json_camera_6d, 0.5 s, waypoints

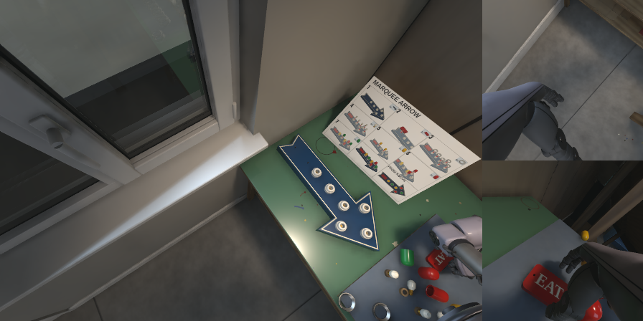R 729 343 807, 0 36 93, 59 75 -29, 68, tips 15 6 125, 24 88 126, 5 88 125, -11 40 66, -27 38 59. L -159 799 841, 30 90 30, 20 25 -95, 96, tips 15 12 123, 26 -105 124, 5 -106 125, -16 -106 122, -40 -102 103. Base. Camera 1733, 0 -36 -93
{"right": {"position": [0.729, 0.343, 0.807], "rotation": [0.805, -0.553, 0.214, 0.593, 0.750, -0.293], "gripper": 0.068, "thumb": [0.015, 0.006, 0.125], "index": [0.024, 0.088, 0.126], "middle": [0.005, 0.088, 0.125], "ring": [-0.011, 0.040, 0.066], "little": [-0.027, 0.038, 0.059]}, "left": {"position": [-0.159, 0.799, 0.841], "rotation": [0.933, -0.346, 0.102, 0.196, 0.248, -0.949], "gripper": 0.096, "thumb": [0.015, 0.012, 0.123], "index": [0.026, -0.105, 0.124], "middle": [0.005, -0.106, 0.125], "ring": [-0.016, -0.106, 0.122], "little": [-0.040, -0.102, 0.103]}, "base": [0.000, 0.000, 0.000]}

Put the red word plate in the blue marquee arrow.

{"right": {"position": [0.735, 0.350, 0.837], "rotation": [0.805, -0.553, 0.214, 0.593, 0.750, -0.293], "gripper": 0.062, "thumb": [0.015, 0.010, 0.125], "index": [0.024, 0.084, 0.126], "middle": [0.005, 0.083, 0.125], "ring": [-0.011, 0.040, 0.065], "little": [-0.027, 0.038, 0.059]}, "left": {"position": [-0.159, 0.799, 0.841], "rotation": [0.934, -0.343, 0.102, 0.195, 0.248, -0.949], "gripper": 0.096, "thumb": [0.015, 0.012, 0.123], "index": [0.026, -0.105, 0.124], "middle": [0.005, -0.106, 0.125], "ring": [-0.016, -0.106, 0.122], "little": [-0.040, -0.102, 0.103]}, "base": [0.000, 0.000, 0.000]}
